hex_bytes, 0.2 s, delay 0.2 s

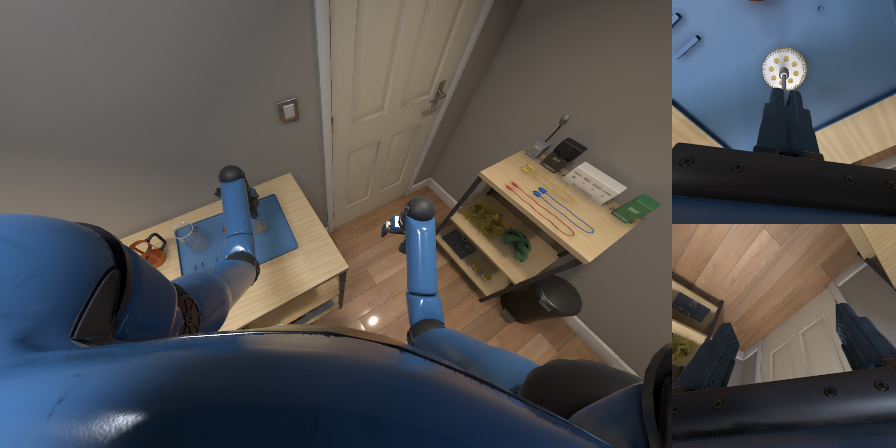R 224 714 386, 0 98 21, -100 -2 9, 94. L -336 765 503, 0 100 0, 31 0 95, 4. Base. Camera 1749, 0 86 51, 100 0 0

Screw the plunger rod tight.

8008008008008008000007F88078008007FAAEDFF8800800800
